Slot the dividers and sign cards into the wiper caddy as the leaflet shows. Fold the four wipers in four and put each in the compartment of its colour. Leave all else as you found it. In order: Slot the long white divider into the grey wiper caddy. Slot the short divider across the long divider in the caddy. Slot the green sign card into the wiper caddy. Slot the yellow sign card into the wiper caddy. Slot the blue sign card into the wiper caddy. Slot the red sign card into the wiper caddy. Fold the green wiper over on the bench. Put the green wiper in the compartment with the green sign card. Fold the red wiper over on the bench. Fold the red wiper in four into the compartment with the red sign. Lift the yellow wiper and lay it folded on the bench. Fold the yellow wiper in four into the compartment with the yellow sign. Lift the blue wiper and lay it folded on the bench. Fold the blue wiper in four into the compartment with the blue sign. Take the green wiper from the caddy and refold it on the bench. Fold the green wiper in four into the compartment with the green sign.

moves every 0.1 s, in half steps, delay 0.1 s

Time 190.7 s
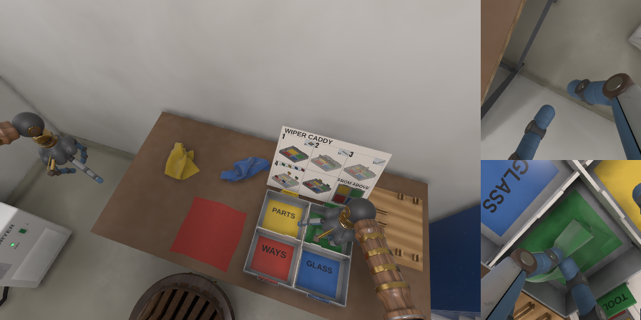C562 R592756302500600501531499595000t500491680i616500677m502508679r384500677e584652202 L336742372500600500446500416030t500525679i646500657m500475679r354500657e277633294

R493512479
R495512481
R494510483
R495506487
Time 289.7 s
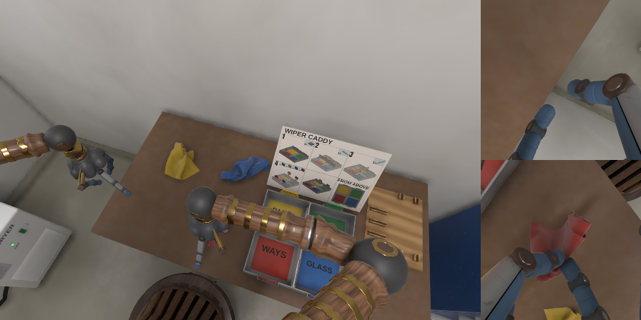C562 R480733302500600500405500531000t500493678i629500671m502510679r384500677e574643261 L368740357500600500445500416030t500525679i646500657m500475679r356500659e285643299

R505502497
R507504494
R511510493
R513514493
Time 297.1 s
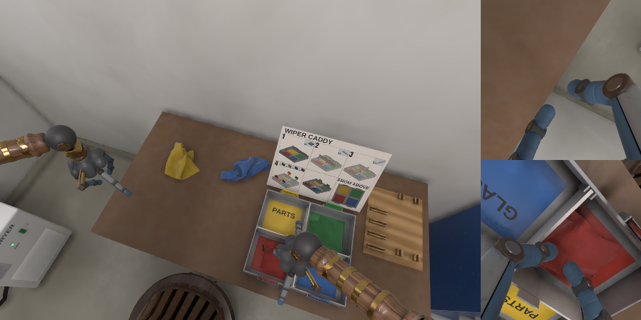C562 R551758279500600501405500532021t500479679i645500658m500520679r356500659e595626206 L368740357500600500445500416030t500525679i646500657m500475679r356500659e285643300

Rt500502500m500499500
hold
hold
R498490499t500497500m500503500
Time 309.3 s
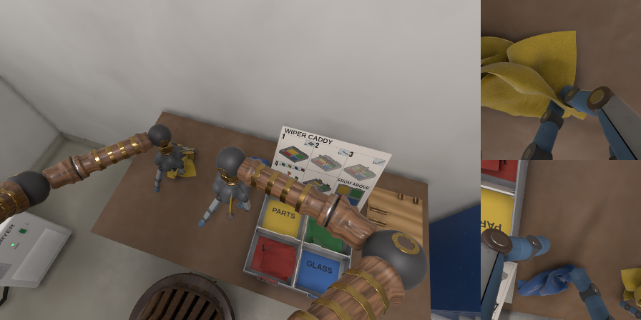C562 R500725328501600500434500575045t500468679i646500657m500532679r354500658e577634262 L434765377500600500578500438000t500512681i624500674m499495682r380500676e348680318

L498476499i498500501r502500501
L498476499r502500500
L499478496i498500501r502500501
L500480498
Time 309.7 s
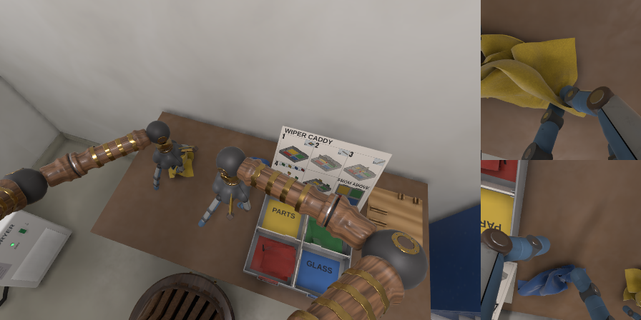C562 R500726328501600500434500575045t500468679i646500657m500532679r354500658e577634262 L434760377500600500578500438000t500511680i623500674m498494682r383500677e347678319

L502482500i498500501
L500486500r501500500
L498490499
Li498500500
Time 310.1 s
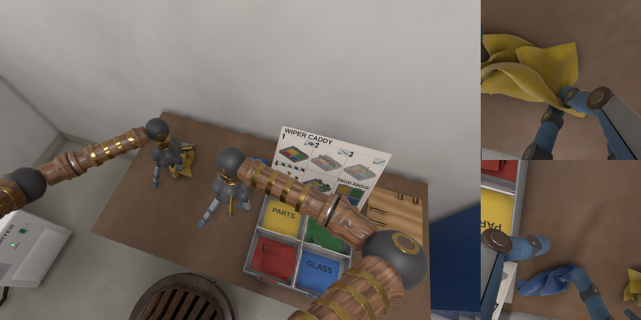C562 R500726328501600500434500575045t500468679i646500657m500532679r354500658e577634262 L434757377500600500578500438000t500511680i621500675m498494682r385500677e346678320

hold
Li498500501
Li496500502
hold
hold
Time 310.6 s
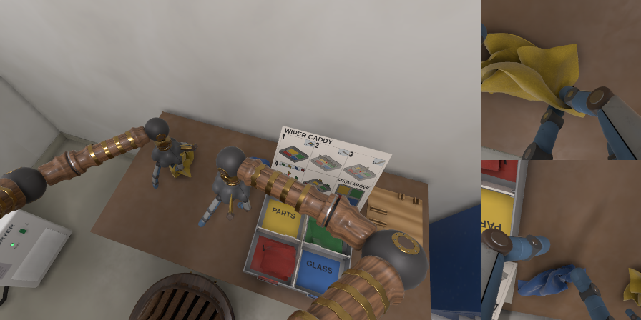C562 R500725328501600500434500575045t500468679i646500657m500532679r354500658e577634262 L434757377500600500578500438000t500511680i616500677m498494682r385500677e346678320

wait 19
R497498497499500502500 L500492498
R497498497499502506500 L499484496
R497496497498506511500 L497472497e499488513
R497496497497508515500 L499462496e495486515
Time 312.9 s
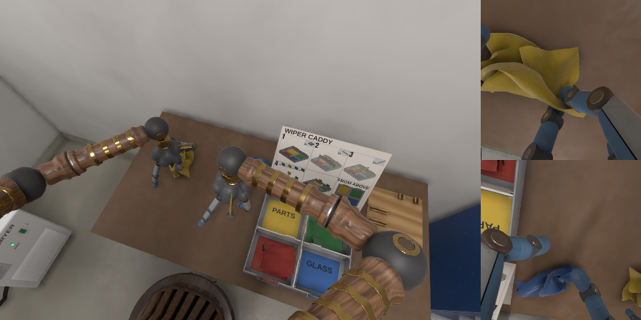C562 R499725328497600499435499576045t500468679i646500657m500532679r354500658e578635260 L434755377500600500578500438000t500511680i615500677m498494682r385500677e345677321

R495496497496510519500 L499452494e497486515
R495496495495512524500 L501444494e497486513
R495494495495512524500 L499442494e497482515
R495496495495512524500 L499442494e498482517
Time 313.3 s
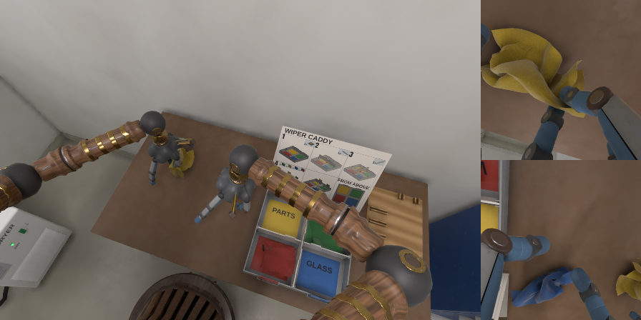C562 R498724327482598497442492581045t500468679i646500657m500532679r354500658e580640252 L434744376500600500578500438000t500511680i615500677m498494682r385500677e343674323

R495496495497512523500 L499442494e500482516
R495496495497512523500 L497442495e500482516
R493496496495512524500 L499442494e502482518
R493496496495510524500 L498442492e502482518
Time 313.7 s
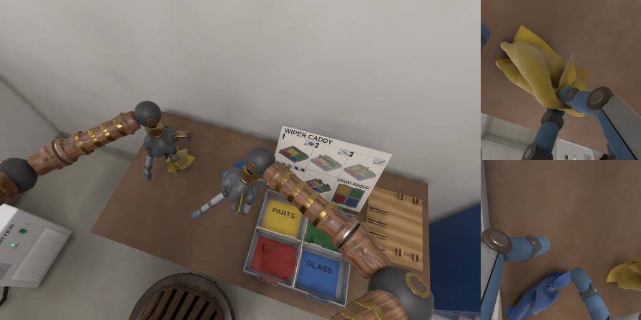C562 R496724327464593496452485586045t500468679i646500657m500532679r354500658e581646244 L434731375500600500578500438000t500511680i615500677m498494682r385500677e342670325

R495496495497512521500 L500442490e502480516
R495496495497512521500 L499444488e496466526
R492496494495512524500 L500444484e487444540
R493496496495512524500 L502444481e482428547
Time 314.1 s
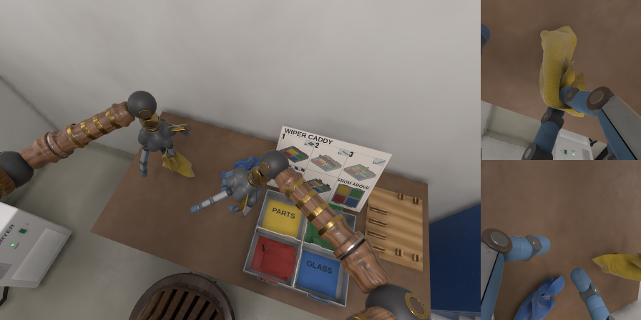C562 R495723326448586497463481591045t500468679i646500657m500532679r354500658e580653236 L434718373500600500578500438000t500511680i615500677m498494682r385500677e339663331

R495496495495512524500 L502446481498504500500e482420547
R493498496495510524500 L499448480498508500500e488434536
R493496496497510523500 L503446477498510499500e494450526
R492496494497512521500 L504448472498510499500e494442528
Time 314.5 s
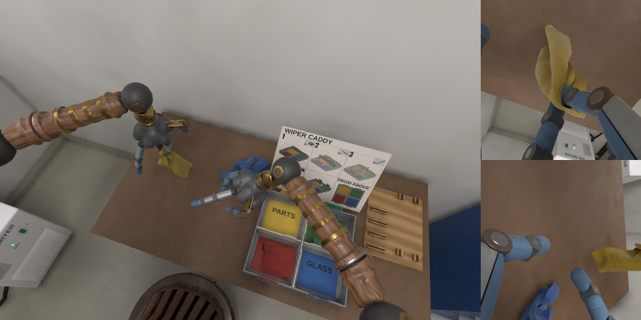C562 R493722326433574498474479594045t500468679i646500657m500532679r354500658e577661228 L435706369500600501576501435000t500511680i615500677m497494682r385500677e335648339

R492496494495512522500 L504450472498508499500e495448524
R493498496495512524500 L502450473500508500500e497446523
R493498497495512524500 L500454475500508500500e497440523
R491496496497512523500 L504450472498508500500e505450521
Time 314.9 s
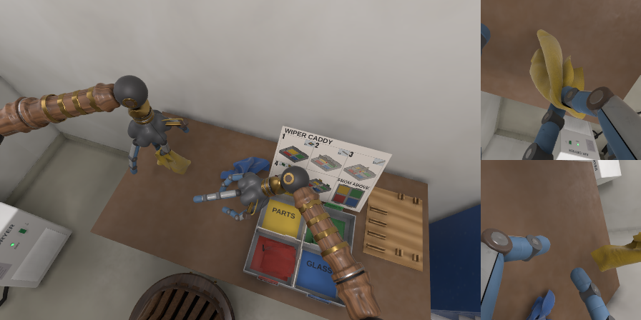C562 R492721325421561503487479597045t500468679i646500657m500532679r354500658e573668221 L436695363500600501571500430000t500510680i615500678m496494682r384500677e334635344

R490498494497512521500 L503452470498508500500e508468515
R492498494495512522500 L505450468500508500500e504456516
R492496494495510524500 L505450468502508500500e509432521
R490498494497510523500 L505450470500508500500e508446517
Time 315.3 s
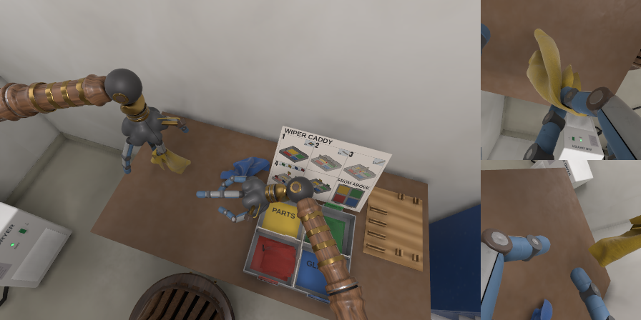C562 R490720324412547509500481598045t500468679i646500657m500532679r354500658e567676214 L438684356500600500567500426000t500510680i615500678m494494682r384500677e334624347

R491498496497512521500 L503452470498508500500e513470511
R491496496495512522500 L505452468498508500500e511452514
R490498494495512524500 L502452473500508502500e508434515
R490498494495512524500 L502450473498508500500e507444511
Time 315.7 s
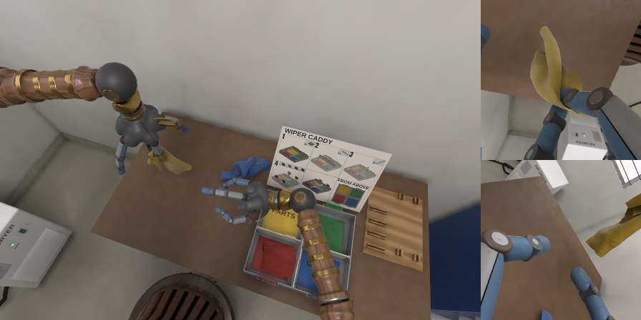C562 R488719324406531516512486598045t500468679i646500657m500532679r354500658e560683208 L440673349500600501562500421000t500509679i615500678m493494682r384500677e336613350

R490498494495510522500 L503450470498508500500
R491496496497510521500 L502452473500508500500
R489496496497512523500 L503450470500508500500t500469477
R488498494495512524500 L503452470502508500500e514452507
